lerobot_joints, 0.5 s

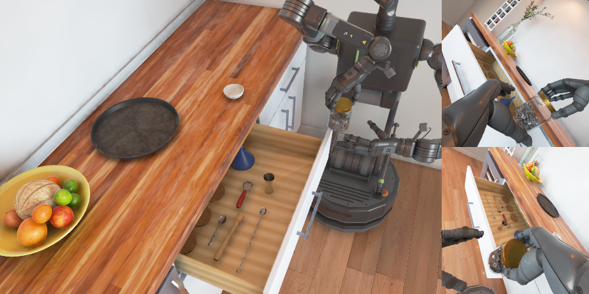R joints 144 12 -105 115 108 -100 141, 379 -53 344, 0 0 -100, 64 -76 0, 66, tips 15 13 125, 21 93 126, 4 95 125, -13 89 122, -27 88 110. L joints 36 34 -29 109 115 -50 31, 423 19 280, -50 -87 1, -87 50 -1, 96, tips 15 12 123, 21 -106 124, 4 -106 125, -13 -107 122, -28 -104 102. Torso joints 196. Camera 1492 74 1254, -60 -35 -71, -42 90 -9
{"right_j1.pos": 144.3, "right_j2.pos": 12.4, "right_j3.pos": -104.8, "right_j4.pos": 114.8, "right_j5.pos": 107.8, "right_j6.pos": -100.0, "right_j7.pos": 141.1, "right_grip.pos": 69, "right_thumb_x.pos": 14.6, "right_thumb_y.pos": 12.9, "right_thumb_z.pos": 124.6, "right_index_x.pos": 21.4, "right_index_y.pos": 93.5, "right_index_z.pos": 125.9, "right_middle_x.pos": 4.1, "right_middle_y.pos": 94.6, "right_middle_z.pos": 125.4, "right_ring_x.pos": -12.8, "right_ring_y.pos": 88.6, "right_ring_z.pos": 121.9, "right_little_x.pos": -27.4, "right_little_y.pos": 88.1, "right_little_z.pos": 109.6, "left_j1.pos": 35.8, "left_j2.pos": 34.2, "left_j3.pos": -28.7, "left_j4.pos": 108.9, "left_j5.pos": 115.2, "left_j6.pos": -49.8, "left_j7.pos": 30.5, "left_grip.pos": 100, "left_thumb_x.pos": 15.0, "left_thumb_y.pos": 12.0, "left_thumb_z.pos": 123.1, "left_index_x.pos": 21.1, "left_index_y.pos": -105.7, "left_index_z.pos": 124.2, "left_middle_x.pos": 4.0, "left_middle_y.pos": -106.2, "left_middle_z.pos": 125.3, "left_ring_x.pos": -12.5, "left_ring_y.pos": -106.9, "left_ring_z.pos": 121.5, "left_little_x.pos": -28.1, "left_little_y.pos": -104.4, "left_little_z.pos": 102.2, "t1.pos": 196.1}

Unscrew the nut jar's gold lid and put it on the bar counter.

{"right_j1.pos": 144.5, "right_j2.pos": 12.4, "right_j3.pos": -104.6, "right_j4.pos": 114.6, "right_j5.pos": 108.0, "right_j6.pos": -100.3, "right_j7.pos": 140.8, "right_grip.pos": 53, "right_thumb_x.pos": 18.6, "right_thumb_y.pos": 61.9, "right_thumb_z.pos": 106.6, "right_index_x.pos": 19.9, "right_index_y.pos": 66.0, "right_index_z.pos": 125.0, "right_middle_x.pos": 4.6, "right_middle_y.pos": 75.1, "right_middle_z.pos": 123.3, "right_ring_x.pos": -12.7, "right_ring_y.pos": 84.0, "right_ring_z.pos": 121.8, "right_little_x.pos": -27.2, "right_little_y.pos": 88.2, "right_little_z.pos": 109.8, "left_j1.pos": 36.6, "left_j2.pos": 32.3, "left_j3.pos": -35.8, "left_j4.pos": 114.4, "left_j5.pos": 107.1, "left_j6.pos": -41.9, "left_j7.pos": 36.9, "left_grip.pos": 100, "left_thumb_x.pos": 15.0, "left_thumb_y.pos": 12.0, "left_thumb_z.pos": 123.1, "left_index_x.pos": 21.1, "left_index_y.pos": -105.7, "left_index_z.pos": 124.2, "left_middle_x.pos": 4.0, "left_middle_y.pos": -106.2, "left_middle_z.pos": 125.3, "left_ring_x.pos": -12.5, "left_ring_y.pos": -106.9, "left_ring_z.pos": 121.5, "left_little_x.pos": -28.1, "left_little_y.pos": -104.4, "left_little_z.pos": 102.2, "t1.pos": 196.0}
